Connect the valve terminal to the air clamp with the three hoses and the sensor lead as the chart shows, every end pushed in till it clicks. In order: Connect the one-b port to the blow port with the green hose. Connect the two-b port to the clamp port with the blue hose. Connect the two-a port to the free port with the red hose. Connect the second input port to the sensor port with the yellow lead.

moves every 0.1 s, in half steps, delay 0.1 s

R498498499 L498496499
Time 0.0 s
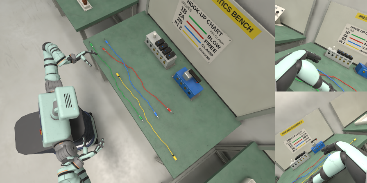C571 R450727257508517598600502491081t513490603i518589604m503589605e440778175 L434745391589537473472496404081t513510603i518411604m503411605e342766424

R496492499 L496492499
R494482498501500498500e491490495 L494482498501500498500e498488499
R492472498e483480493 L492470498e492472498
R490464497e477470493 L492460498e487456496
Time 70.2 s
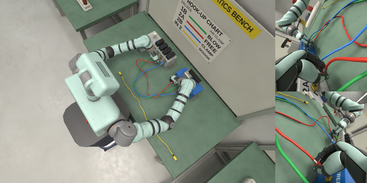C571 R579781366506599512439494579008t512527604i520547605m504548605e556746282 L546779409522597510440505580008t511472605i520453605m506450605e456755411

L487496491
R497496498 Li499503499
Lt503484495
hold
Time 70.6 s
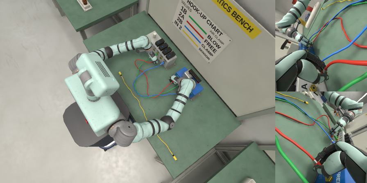C571 R579780366506599512439495579008t512527604i520547605m504548605e556746282 L544779408522597510440505580008t510472605i520454605m505449605e454756411

hold
hold
hold
hold
hold
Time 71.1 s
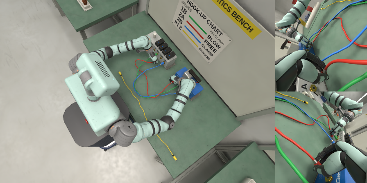C571 R579781366506599512439494579008t512527604i520547605m504548605e555746282 L544779408522597510440505580008t510472605i520453605m505449605e454756411

hold
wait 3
Lt504485495
hold
hold
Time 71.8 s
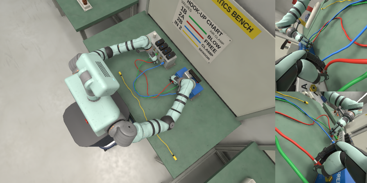C571 R579781366506599512439494579008t512527604i520547605m504548605e555746282 L544779408522597510440505580008t511472605i520453605m505449605e454756411

hold
hold
hold
hold
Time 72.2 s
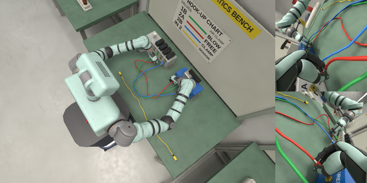C571 R579781366506599512439494579008t512527604i520547605m504548605e555746282 L544779408522597510440505580008t512472605i520453605m505449605e454756411

hold
hold
hold
hold
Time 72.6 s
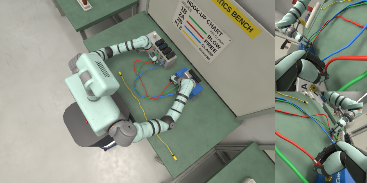C571 R579781366506599512439494579008t512527604i520547605m504548605e556746282 L544779408522597510440505580008t512472605i520453605m505449605e454756411

hold
hold
hold
hold
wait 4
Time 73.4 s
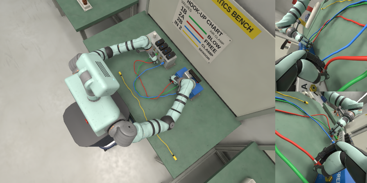C571 R579781366506599512439494579008t512527604i520547605m504548605e555746282 L544779408522597510440505580008t512472605i520453605m505449605e454756411

hold
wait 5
Lt501486495m499510495
hold
hold
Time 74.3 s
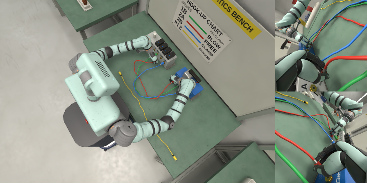C571 R579781366506599512439494579008t512527604i520547605m504548605e555746282 L544779408522597510440505580008t513472605i520453605m505449605e454756411

hold
hold
hold
hold
L498496499501500498500
